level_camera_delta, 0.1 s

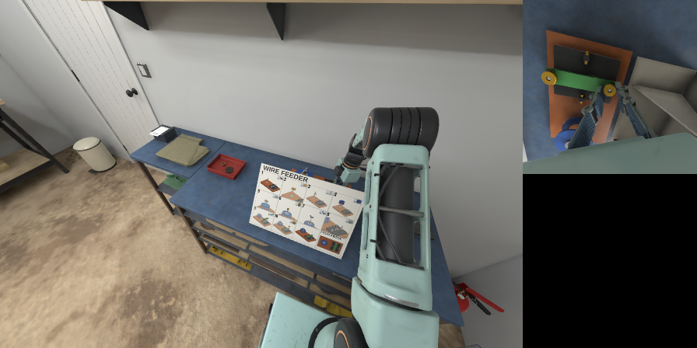R 357 657 520, -3 100 -2, 8 -2 -100, 26. Base. Camera 1543, 0 71 70, 100 0 0

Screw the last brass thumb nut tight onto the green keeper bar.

R500500502498555498474 B500500500
